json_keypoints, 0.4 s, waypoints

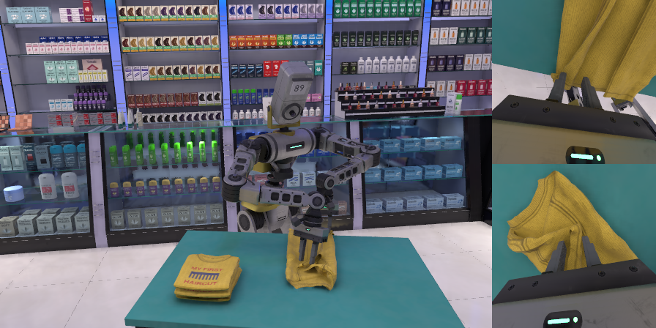R 449 -310 40, 5 -27 -96, -99 -17 0, 32. L 319 -51 32, 0 0 -100, -74 -67 0, 30. Base. Camera 1229 -1220 679, -75 62 -24, 64 76 -3
{"right": {"points": [443.7, -277.6, 155.1, 474.8, -305.3, 39.6, 423.8, -314.2, 39.6]}, "left": {"points": [319.7, -51.5, 151.8, 300.7, -67.8, 31.8, 337.9, -34.6, 31.8]}, "base": [0.0, 0.0, 0.000]}

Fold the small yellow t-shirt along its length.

{"right": {"points": [422.0, -281.6, 165.9, 459.0, -308.4, 50.4, 396.2, -319.3, 50.4]}, "left": {"points": [305.0, -65.4, 164.5, 282.2, -85.1, 44.6, 326.8, -45.2, 44.5]}, "base": [0.1, 0.0, 0.000]}
